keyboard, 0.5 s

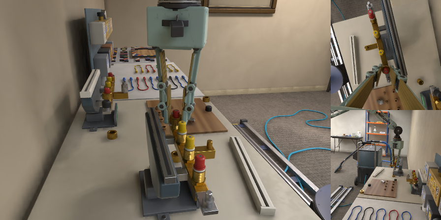R 29 233 528, 0 100 0, -97 0 23, 30. Base. Camera 379, 0 39 92, 100 -1 0

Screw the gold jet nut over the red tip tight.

> s1 e44 x8
